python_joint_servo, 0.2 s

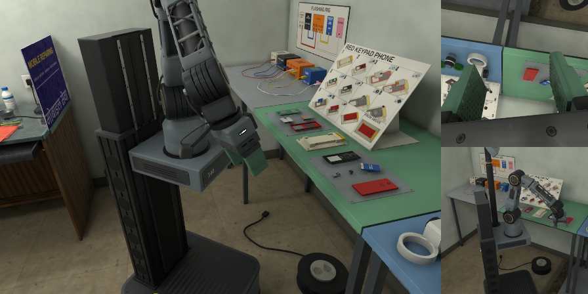R joints 43 4 121 29 52 60, 383 -206 210, 34 19 -92, -83 53 -19, 68. Torso joints 523. Base. Camera 617 -696 540, -46 75 -48, 87 50 -6
arm.servo_j([0.753, 0.066, 2.111, 0.498, 0.902, 1.054])
arm.gripper.move(0.068)
torso.move(0.523)
base.move(0.000, 0.000, 0.000)

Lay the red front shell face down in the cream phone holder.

arm.servo_j([0.572, 0.106, 2.096, 0.430, 0.852, 0.989])
